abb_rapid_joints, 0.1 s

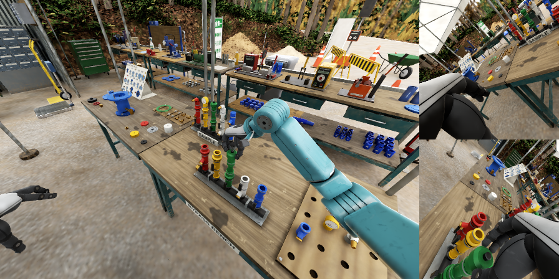R joints 52 26 -32 104 42 -91 16, 539 -154 235, 0 0 -100, 91 42 0, 38, tips 15 21 125, 24 74 126, 6 75 125. L joints 102 111 -110 139 46 -38 41, 373 389 229, 26 -2 -97, -96 10 -26, 96, tips 15 12 123, 21 -106 124, 4 -106 125. Torso joints 367. Base. Head -8 38. Camera 135 -12 620, 78 -11 -61, -14 -99 0
T_ROB_R: MoveAbsJ [51.6,26.5,-32.0,104.1,41.5,-90.9,16.0], vmax, fine, tool0;
T_ROB_R: g_MoveTo 38.2;
T_ROB_R: Set_thumb [14.9,21.3,124.5];
T_ROB_R: Set_index [24.3,74.3,125.6];
T_ROB_R: Set_middle [6.1,74.8,125.3];
T_ROB_L: MoveAbsJ [101.7,110.6,-110.2,139.3,46.3,-37.9,41.2], vmax, fine, tool0;
T_ROB_L: g_MoveTo 96.0;
T_ROB_L: Set_thumb [15.2,12.0,123.1];
T_ROB_L: Set_index [21.2,-105.7,124.2];
T_ROB_L: Set_middle [4.1,-106.2,125.3];
Set_torso [366.8];
Set_base [0.0,0.0,0.0];
Set_head [-8.0,37.9];

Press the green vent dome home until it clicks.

T_ROB_R: MoveAbsJ [50.6,26.6,-32.3,103.9,41.0,-89.8,15.8], vmax, fine, tool0;
T_ROB_R: g_MoveTo 32.9;
T_ROB_R: Set_thumb [14.9,20.3,124.5];
T_ROB_R: Set_index [24.3,68.3,125.6];
T_ROB_R: Set_middle [6.1,69.8,125.3];
T_ROB_L: MoveAbsJ [101.7,110.4,-110.3,139.1,46.2,-37.9,41.3], vmax, fine, tool0;
Set_base [0.0,0.1,0.0];
Set_head [-7.9,37.8];
